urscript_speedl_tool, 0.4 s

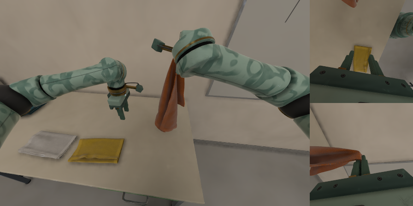R 103 107 418, 12 22 97, 3 -98 22, 3. L -145 353 345, 1 100 0, -12 0 -99, 44. Base. Head 7 40. Camera 1500, 0 64 77, 100 0 0

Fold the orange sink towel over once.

speedl(in_tool([0.000, 0.000, 0.000, 0.00, 0.00, 0.00]), a=5) # right
rq_move(252) # right
speedl(in_tool([0.002, 0.000, -0.081, 0.00, 0.00, 0.00]), a=5) # left
rq_move(153) # left
set_base([0.000, 0.000, 0.000])
set_head([0.00, 0.00])
